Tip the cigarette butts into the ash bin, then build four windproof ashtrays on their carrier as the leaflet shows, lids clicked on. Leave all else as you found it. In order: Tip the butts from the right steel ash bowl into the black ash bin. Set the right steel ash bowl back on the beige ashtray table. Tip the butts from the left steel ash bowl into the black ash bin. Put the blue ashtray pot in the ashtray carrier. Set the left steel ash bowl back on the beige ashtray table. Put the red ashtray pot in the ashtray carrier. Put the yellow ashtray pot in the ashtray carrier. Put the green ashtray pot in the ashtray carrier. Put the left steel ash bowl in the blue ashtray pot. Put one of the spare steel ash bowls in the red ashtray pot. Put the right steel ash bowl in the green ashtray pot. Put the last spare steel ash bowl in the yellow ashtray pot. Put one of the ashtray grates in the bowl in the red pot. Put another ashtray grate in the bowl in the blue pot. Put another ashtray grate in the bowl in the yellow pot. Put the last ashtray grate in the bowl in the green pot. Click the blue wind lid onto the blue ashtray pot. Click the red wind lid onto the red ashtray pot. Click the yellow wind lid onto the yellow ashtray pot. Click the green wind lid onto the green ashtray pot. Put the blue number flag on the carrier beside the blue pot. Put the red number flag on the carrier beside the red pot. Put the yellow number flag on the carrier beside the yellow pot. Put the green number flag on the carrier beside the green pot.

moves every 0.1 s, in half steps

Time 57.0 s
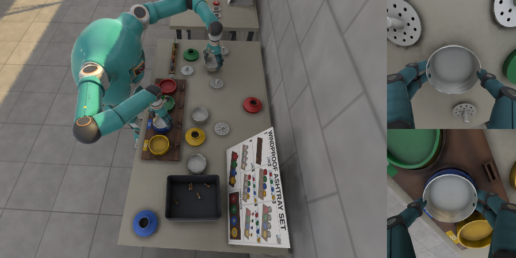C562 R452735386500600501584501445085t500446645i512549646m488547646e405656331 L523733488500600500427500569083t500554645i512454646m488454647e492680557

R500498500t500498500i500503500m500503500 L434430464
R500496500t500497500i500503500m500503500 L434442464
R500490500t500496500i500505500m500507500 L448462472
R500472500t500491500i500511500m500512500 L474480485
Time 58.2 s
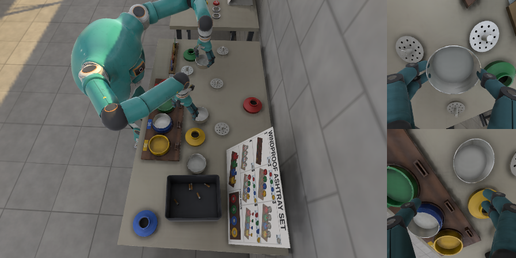C562 R485724395501600504584501445110t500436645i512563647m488563647e427653342 L510721481500600500427500569083t500554645i512454646m488454647e494675553

R608512528504500495500
R586510523
R559508515
R529504508
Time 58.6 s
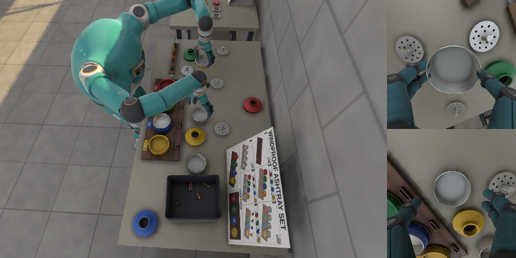C562 R502726400503600506584501445110t500436645i512563647m488563647e441657351 L510721481500600500427500569083t500554645i512454646m488454647e494675553

R509502502
hold
R500500500501500498500
R500504500e498492499
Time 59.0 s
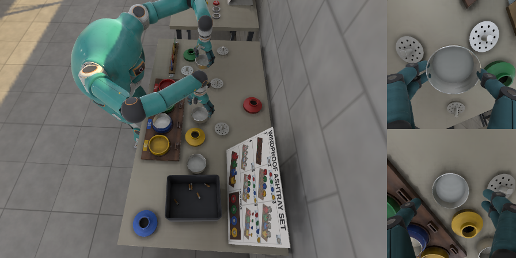C562 R503727400504600506584500445110t500436645i512563647m488563647e441658352 L510721481500600500427500569083t500554645i512454646m488454647e494675553

R497520500 Le499492502
R496536502t500506500i500496500m500496500
R497548500t500514500i500488500m500488500
R499552502
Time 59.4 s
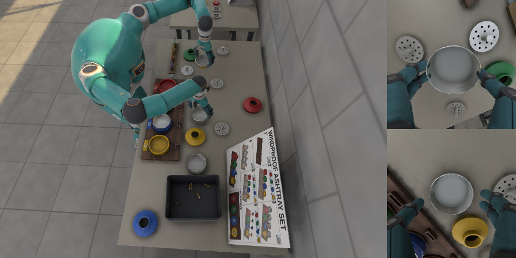C562 R502735400503600506584500445094t500445646i512556647m488556647e442660352 L510721481500600500427500569083t500554645i512454646m488454647e494674554

R499544502i500488500m500488500
R500534500t500504500i500488500m500488500
R500520500t500495500i500500499m500499500
Rt500500501i500496500m500497500
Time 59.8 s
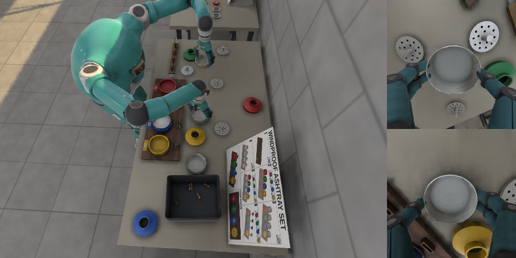C562 R502741400504600506584500445088t500445645i512550646m488549647e443663352 L510721481500600500427500569083t500554645i512454646m488454647e494674553

R500502500t500509501i500493500m500495500
Rt500515501i500487500m500488500
hold
Rt500518499i500482499m500483499
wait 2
R492474501500494500500
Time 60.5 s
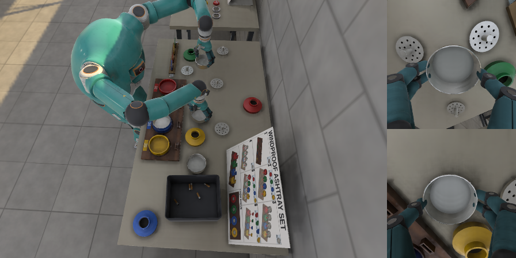C562 R502741400504600506584500445083t500447646i512548646m488547647e443663352 L510721481500600500427500569083t500554645i512454646m488454647e494674553

R478446506500482500500
R447430512500456500500
R416432521500432500500
R399442523500418500500e452466470
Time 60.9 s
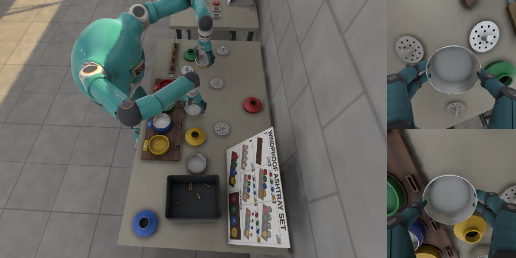C562 R494730402502600507594500467083t500446646i512547646m488547647e437657347 L510721481500600500427500569083t500554645i512454646m488454647e494674554

R392458525499412502500e457474474
R391478527499410502500e465482480
R395498525499412502500
R416502521500430500500
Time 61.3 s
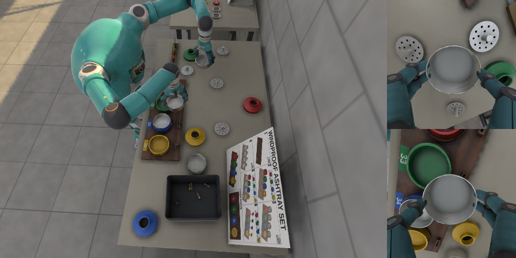C562 R467722408498600506592499539083t500446646i512547646m488547647e428653342 L510721481500600500427500569083t500554645i512454646m488454647e494674554

R439506513500450503500
R468504508500472503500
R490502503
hold
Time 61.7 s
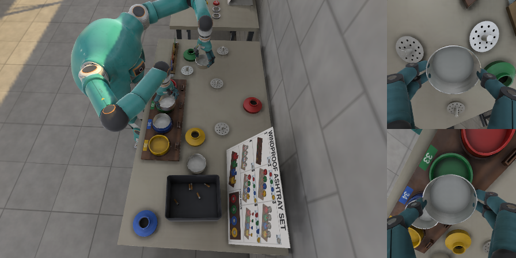C562 R459723410496600506580500560083t500446646i512547646m488547647e427654341 L510721481500600500427500569083t500554645i512454646m488454647e494674554

hold
R489508517502502501500
R479516534
R479518537502500501500
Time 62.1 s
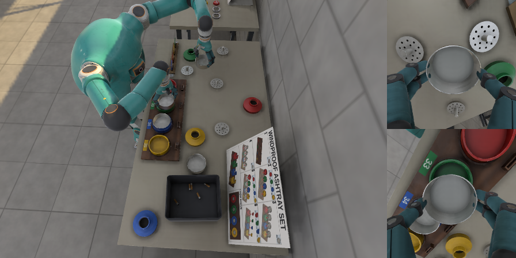C562 R457725414495600506580500560083t500446646i512547646m488547647e429654343 L510721481500600500427500569083t500554645i512454646m488454647e494674553

R485518526503500502500
R492518514
R496516505
R499516502
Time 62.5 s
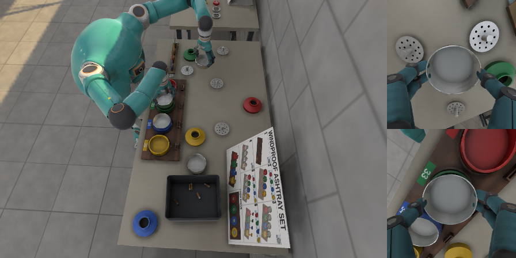C562 R455729417494600508580500560083t500446646i512547646m488547647e432656344 L510721481500600500427500569083t500554645i512454646m488454647e494674553

R500516500
R501516498
R500518500
R500518500e505502504
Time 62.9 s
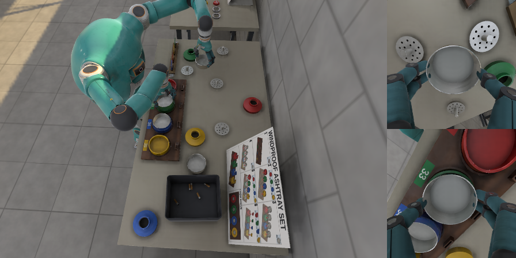C562 R455733417494600508580500560083t500446646i512547646m488547647e433659344 L510721481500600500427500569083t500554645i512454646m488454647e494674553

R500516500
R500510500
hold
hold
Rt500514500i500488500m500489500
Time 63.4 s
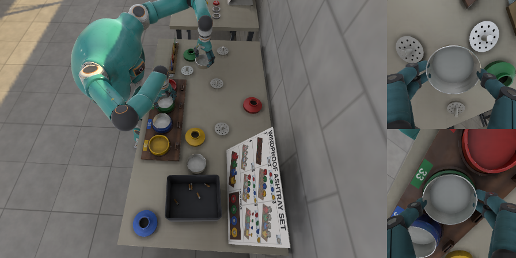C562 R455735417495600508580500560083t500446646i512547646m488547647e434659344 L510721481500600500427500569083t500554645i512454646m488454647e494674554

R500498500t500505500i500496500m500496500 L497500498
Rt500499500i500501500m500501500 L477500487
Rt500498500i500502500m500502500 L452500473
R500496500t500497500i500503500m500503500 L425502457
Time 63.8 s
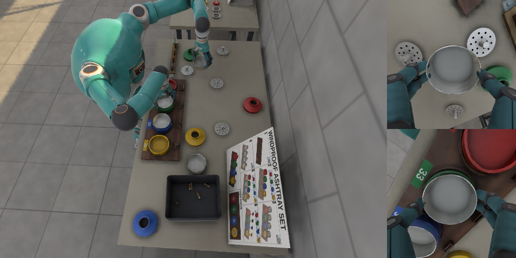C562 R455735417494600508580500560087t500444645i512549646m488548647e434659344 L504722478500600500427500569083t500554645i512454646m488454647e495674552

R500490500t500496500i500504500m500504500 L402502447
R498472499t500491500i500512500m500512500 L390502440
R502454494t500494500 L388504439
R515448471t500497500 L390504440e522498406
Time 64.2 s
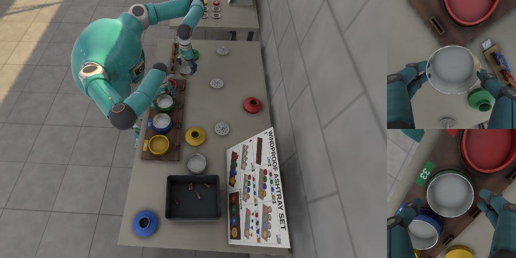C562 R455729417495600508580500560104t500437645i512559647m488558647e432656344 L482722465501600500427500569083t500554645i512454646m488454647e500676537

R527452445498500499500t500502500i500501500m500502500 L394502444
R539472417497500498500t500499500i500502500m500503500 L414502454
R548494398i500502500 L440502466
R553506389497500498500e452510473 L471500482
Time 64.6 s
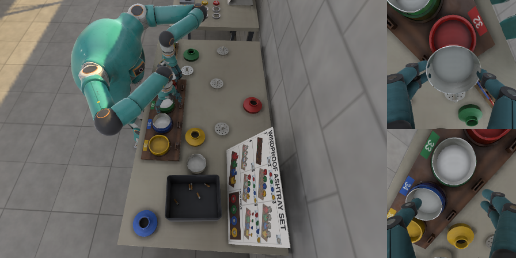C562 R462722403496600507580499560107t500437645i512561647m488561647e421655337 L464723456501600501427500569083t500554645i512454646m488454647e502675518

R556508389e462506481
R556506389496500499500 L500500500
R553508389494500498500
R554508388495500496500
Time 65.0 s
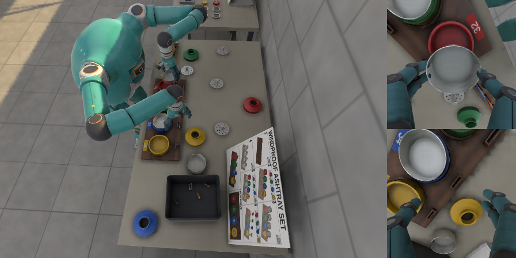C562 R475724375497600505580500560110t500436645i512563647m488562647e414657333 L461723455500600500427500569083t500554645i512454646m488454647e502675516

R554506388495500496500
R556506389
R554508390495500496500
R555508393e525508510
